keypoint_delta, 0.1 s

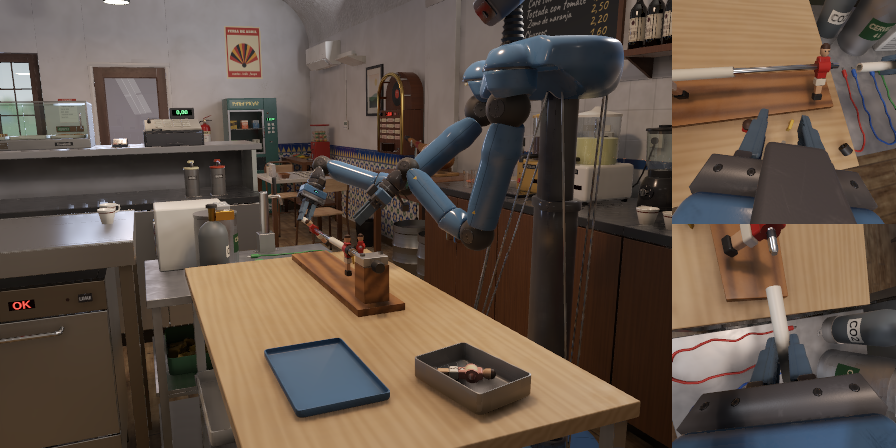R -124 362 1952, -31 82 -47, -82 -48 -30, 18. L 68 324 1736, -71 70 -3, -5 0 100, 44. Base. Camera 483, 0 19 98, 100 2 0

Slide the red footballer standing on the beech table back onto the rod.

R500503472485490494515507505 L531508455507499519491498519 B500500500
